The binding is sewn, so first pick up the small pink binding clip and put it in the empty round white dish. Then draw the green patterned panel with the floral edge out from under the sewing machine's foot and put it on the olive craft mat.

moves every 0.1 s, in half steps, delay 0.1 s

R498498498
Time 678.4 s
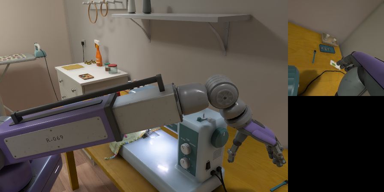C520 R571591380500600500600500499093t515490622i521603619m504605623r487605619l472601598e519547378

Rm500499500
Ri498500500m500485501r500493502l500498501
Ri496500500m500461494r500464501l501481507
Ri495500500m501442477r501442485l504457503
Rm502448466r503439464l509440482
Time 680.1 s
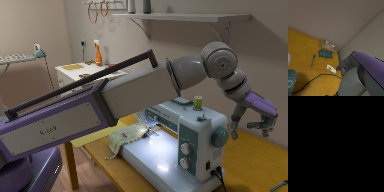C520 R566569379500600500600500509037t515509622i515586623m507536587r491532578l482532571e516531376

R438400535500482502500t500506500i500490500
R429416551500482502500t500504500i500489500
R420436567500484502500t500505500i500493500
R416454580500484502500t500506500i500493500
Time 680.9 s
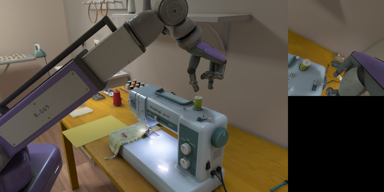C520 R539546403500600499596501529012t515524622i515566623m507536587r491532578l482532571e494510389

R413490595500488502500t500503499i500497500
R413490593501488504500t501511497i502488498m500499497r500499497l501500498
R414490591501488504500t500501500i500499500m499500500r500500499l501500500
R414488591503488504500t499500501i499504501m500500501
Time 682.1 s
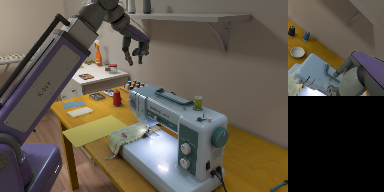C520 R490539455497600497586504551007t515529622i515566623m507536587r491531578l482532570e457506427

R413490593502486502500
R413488593502486502500
R418488588500488502500
R421488583500490502500
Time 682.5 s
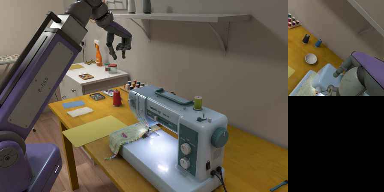C520 R474537472497600497581504558007t515529622i515566623m507536587r491531578l482532570e445504439

R433492571501490504500
R451494553
R472496532502496502500
hold
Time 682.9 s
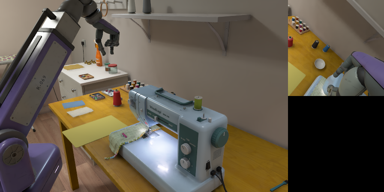C520 R463536485496600496578505562007t515529622i515566623m507536587r491531578l482532570e436502450

hold
hold
hold
hold
hold
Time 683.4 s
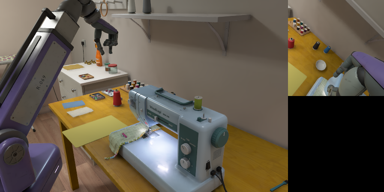C520 R462536486496600497578505562007t515529622i515566623m507536587r491531578l482532570e435502451

R501498496
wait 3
R500500498
R500504498
R500512498
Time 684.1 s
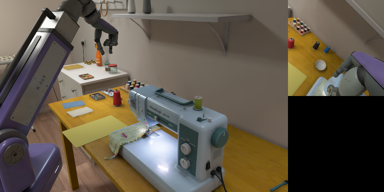C520 R462536486496600497578505562007t515529622i515566623m507536587r491531578l482532570e435502451

R500520498e500522502
R500530498e502530502
Re503522504
Re500510502
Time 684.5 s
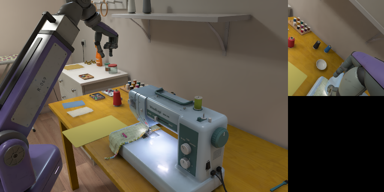C520 R462539486496600497578505562007t515529622i515566623m507536587r491531578l482532570e435505451

R502502498500498500500e502506502
R502518498e503522504
R500536498e502538502
R500542498e498544502
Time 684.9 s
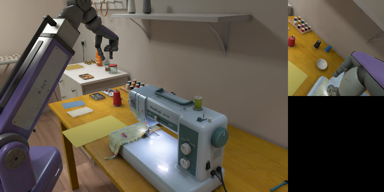C520 R462542486496600497577505563007t515529622i515566623m507536587r491531578l482532570e435508451

R500544498e500546502
R500546498e500548502
R500546498e500548502
R500546498e500548502
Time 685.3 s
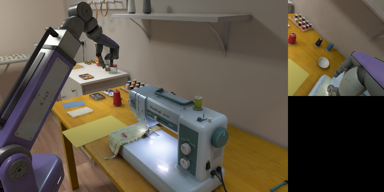C520 R462551486496600497577505563007t515529622i515566623m507536587r491531578l482532570e435517451

R502546498e502548502
R502544498e500546502
R500542498e498544502
R500540498e500542500
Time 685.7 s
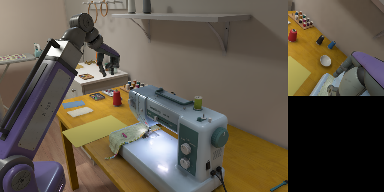C520 R462560486496600497577505563007t515529622i515566623m507536587r491531578l482532570e435526451

R500546498e500548502
R502548498e502550502
R500546498e500548502
R500540498e500542500
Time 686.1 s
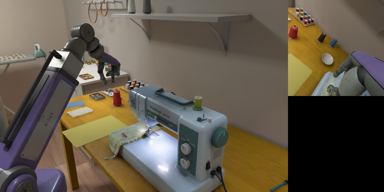C520 R462568486496600497577505563007t515529622i515566623m507536587r491531578l482532570e435534451

R500542498e500544502
R500540498e500544502
R500544498e500546502
R500544498e500546502
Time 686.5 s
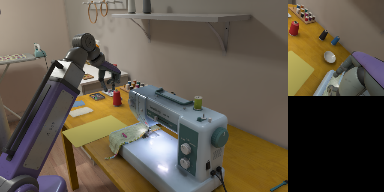C520 R462577486496600497577505563007t515529622i515566623m507536587r491531578l482532570e435543451

R502544498e500546502
R502542498e500544502
R500542498e502544500
R500544498e498546502
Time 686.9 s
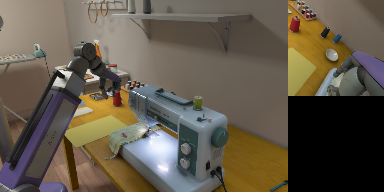C520 R462585486496600497577505563007t515529622i515566623m507536587r491531578l482532570e435551451

R500546498e498548502
R500546498e498548502
R500542498e502544500
R500544498e502546500
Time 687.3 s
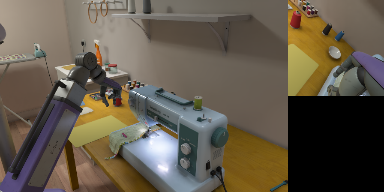C520 R462594486496600497577505563007t515529622i515566623m507536587r491531578l482532570e435560451

R502546498e500548502
R502546498e500548502
R502544498e500546502
R500542498e501546504
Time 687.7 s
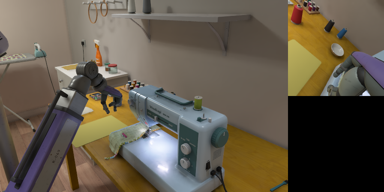C520 R462602485496600497577505563007t515529622i515566623m507536587r491531578l482532570e435569451

R500540498e498542502
R500534498e498536502
R500526498e500530502
R500516500e501520504
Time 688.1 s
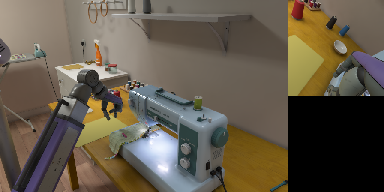C520 R462610485496600497577505563007t515529622i515566623m507536587r491531578l482532570e435576451

R500508500
hold
hold
hold
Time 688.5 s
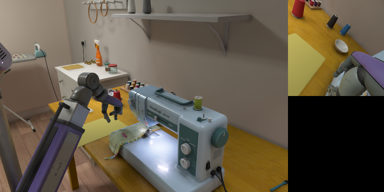C520 R462612486496600497577505563007t515529622i515566623m507536587r491531578l482532570e435579451

hold
R507502482498502502500
R514506467
R525508444498500502500
R535508430498500502500
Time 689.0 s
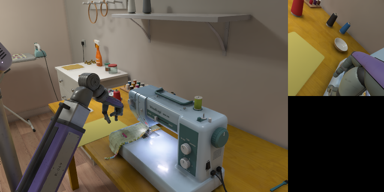C520 R463613483495600496578506562007t515529622i515566623m507536587r491531578l482532570e437579449

R543506420496500503500
R546504423496500503500
R540502437
R529500453
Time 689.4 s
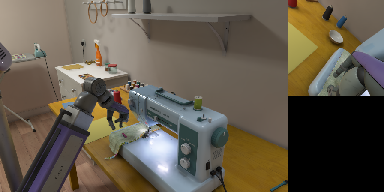C520 R470614469493600495578508563007t515529622i515566623m507536587r491531578l482532570e443580439

R515500474
hold
hold
R500498498
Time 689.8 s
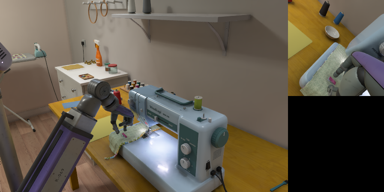C520 R474615464493600495577509563007t515529622i515566623m507536587r491531578l482532570e446581434

hold
R502500498502500500500
R506504499504500497500
R510510498505500495500
R510516498507500493500
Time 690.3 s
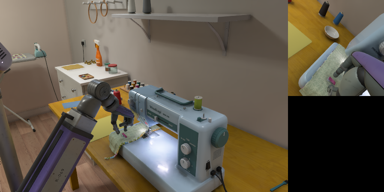C520 R475615464494600496577507563007t515529622i515566623m507536587r491531578l482532570e446581433

R508520498507500493500
R504522499505500493500
R502518500
hold
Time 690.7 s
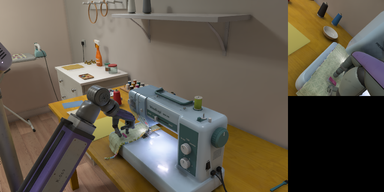C520 R476619464499600499578502563007t515529622i515566623m507536587r491531578l482532570e445586432

hold
hold
R500500500
R502502500502500500500
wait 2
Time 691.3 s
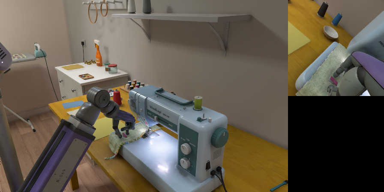C520 R476620464499600499578501563007t515529622i515566623m507536587r491531578l482532570e445587432

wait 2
Rt500503500i500496499
Rt500505500i501495499
Ri500497500
Rt500504500i500502500
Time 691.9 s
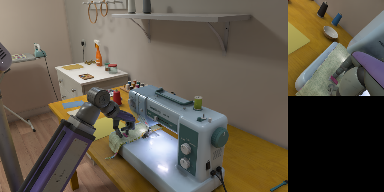C520 R476620464499600500578501563002t515532622i516562622m507536587r491531578l482532570e445587432

Rt500503500
Rt500503501i500499500
Rt500503500i500496499
Rt500503500i500495499
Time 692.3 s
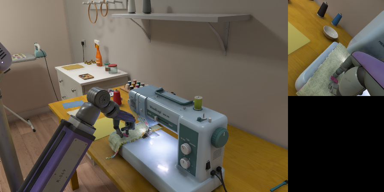C520 R476620464499600500578501563000t515536622i516563622m507536587r491531578l482532570e445587432

Rt500504500
Ri500503500
Rt500499500i499507501
Rt501503498i500501500m500500498r500500498
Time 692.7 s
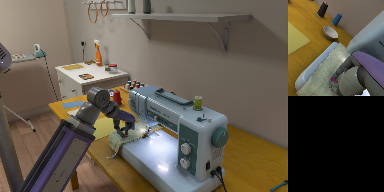C520 R476620464499600500578501563000t515539622i516562622m506536587r491531578l482532570e445587432

Rt501508497i501494499m500498496r500499496l502499497
Rm500498496l502499496
Rm500498496r500499496
Rt500505498m500498496r500499496l502500496
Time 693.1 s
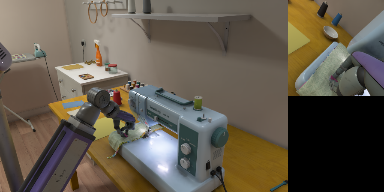C520 R476620464499600500578501563000t516541621i516561622m506536585r492531575l483531567e445587431

R498492498498500500500m500498496r500499496l502500496
R498480498496500503500m500498496r500499496
R488470511497502505500m500498496r500499496l501499496
R473470530497504505500m500499496r500499496l500499496
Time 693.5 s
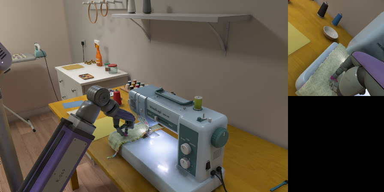C520 R476618464498600498578502563000t516541620i516561622m506534582r492529572l484531562e445586432

R456478556498508502500m500499496r500499496
R444486575500512500500m501499496r500499496l500500498
R444488585502516500500m501499496r500500496l500501499
R451486591504520497500m500499496l500501499
